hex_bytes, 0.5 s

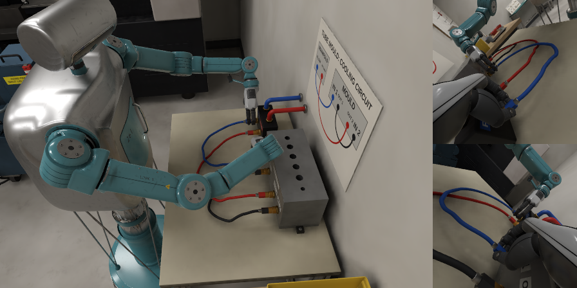R 100 862 737, 2 100 8, -6 -8 99, 10, tips 21 35 123, 23 60 126, 5 61 126. L 91 861 954, 3 100 -8, -5 8 100, 10, tips 19 -35 123, 21 -61 126, 5 -61 125. Base. Camera 921, -4 72 69, 100 6 0

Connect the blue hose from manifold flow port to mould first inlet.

84180D800800800800FF58008008008008008008008008008427F67FE800800800FFA800800800800800800800800800800800800
